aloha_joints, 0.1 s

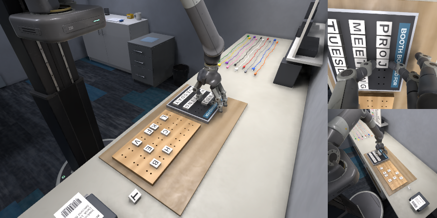R joints -37 76 -11 75 12 36 17, 592 308 829, 0 0 -100, 99 -17 0, 32, tips 0 -28 176, 30 95 176, 0 27 178, -30 94 176. Torso joints 978. Camera 755 -492 1373, -36 71 -60, 90 44 -2
[-0.654, 1.320, -0.194, 1.310, 0.203, 0.635, 0.294, 0.21, 0.000, -0.028, 0.176, 0.030, 0.095, 0.176, 0.000, 0.027, 0.178, -0.030, 0.094, 0.176, 0.978]

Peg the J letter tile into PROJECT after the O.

[-0.655, 1.321, -0.195, 1.310, 0.204, 0.632, 0.295, 0.25, 0.000, -0.032, 0.176, 0.030, 0.095, 0.176, 0.000, 0.029, 0.178, -0.030, 0.094, 0.176, 0.978]
